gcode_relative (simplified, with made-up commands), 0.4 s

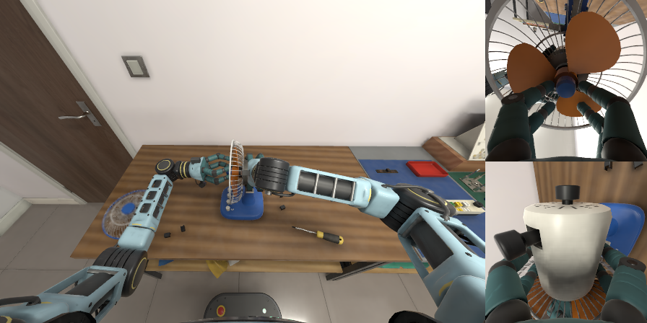R 499 -34 234, 65 14 -75, -76 1 -65, 81, tips 19 -47 131, 19 50 131, -19 50 132, -19 -48 132. L 507 51 248, -1 -100 9, 99 -2 -14, 34, tips 19 25 131, 19 -24 131, -19 -25 131, -19 25 131. Base. Head 0 47. Camera 135 1 680, 68 0 -73, 0 -100 0

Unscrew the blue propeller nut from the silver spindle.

T1 G91 G1 X-0.4 Y0.1 Z0.2 A0.0 B0.0 C0.0 S66.3
T1 M100 (index) 0.0 -1.0 0.0
T2 G91 G1 X-0.4 Y0.1 Z0.2 A0.0 B0.0 C0.0 S11.2
T2 M100 (thumb) -0.1 -12.0 -0.1
T2 M100 (index) 0.0 12.2 -0.7
T2 M100 (middle) 0.0 11.6 0.2
T2 M100 (ring) 0.0 -12.1 0.1
